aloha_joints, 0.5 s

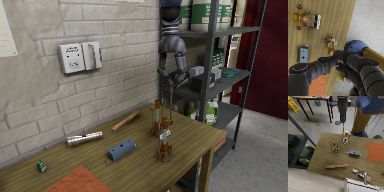R joints 3 131 2 122 -73 43 -45, 483 -540 1190, -10 8 -99, -98 15 11, 0, tips 0 -9 176, 15 3 176, -15 10 178. Torso joints 653. Base. Camera 250 100 1415, 46 -80 -39, -87 -48 -3
[0.051, 2.279, 0.035, 2.124, -1.266, 0.753, -0.780, 0.00, 0.000, -0.009, 0.176, 0.015, 0.003, 0.176, -0.015, 0.010, 0.178, 0.653, 0.000, 0.000, 0.000]

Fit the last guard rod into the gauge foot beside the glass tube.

[0.051, 2.294, 0.000, 2.137, -1.217, 0.743, -0.765, 0.00, 0.000, 0.002, 0.171, 0.015, -0.003, 0.173, -0.015, -0.003, 0.172, 0.654, 0.000, 0.000, 0.000]
